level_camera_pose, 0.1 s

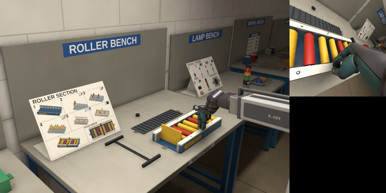R 310 632 1230, 0 100 0, -12 0 99, 20, tips 15 28 122, 24 62 123, 6 65 123, -8 30 70, -18 31 62. Base. Camera 704, 0 35 94, 100 -1 0
R578658558500600500488500599020t500500500i500500500m500500500r500500500l500500500 B500500500

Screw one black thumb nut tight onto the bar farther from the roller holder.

R578658559500600500487500599021t500499500i500501500m500500501r500500497l500500498
